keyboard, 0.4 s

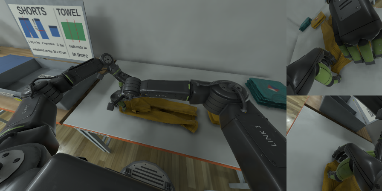R -130 442 318, 1 100 0, -80 1 60, 42, tips 15 18 124, 21 76 125, 4 76 125, -13 76 121, -28 77 109. L -98 441 437, 1 100 0, -96 1 28, 42, tips 15 -18 124, 21 -75 125, 4 -75 126, -13 -76 121, -27 -78 109. Base. Camera 459, 0 73 68, 100 0 0

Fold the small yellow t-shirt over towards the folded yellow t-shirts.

R> f2 x12 thumb 0 6 0 index 0 -7 0 middle 0 -9 0 ring 0 -9 0 little 0 -10 0 L> x13 thumb 0 -7 0 index 0 8 0 middle 0 8 0 ring 0 8 0 little 0 9 0
